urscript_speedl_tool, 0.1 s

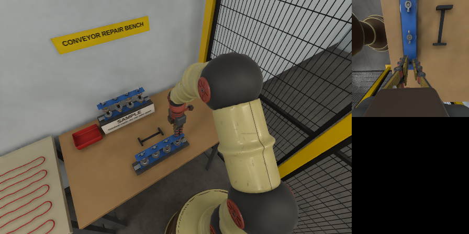R 8 774 499, 0 100 0, -55 0 84, 13. Base. Camera 937, 0 79 62, 100 0 0

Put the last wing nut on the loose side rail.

speedl(in_tool([-0.017, -0.001, -0.003, 0.00, 0.00, 0.00]), a=5)
rq_move(242)
set_base([0.000, 0.000, 0.00])
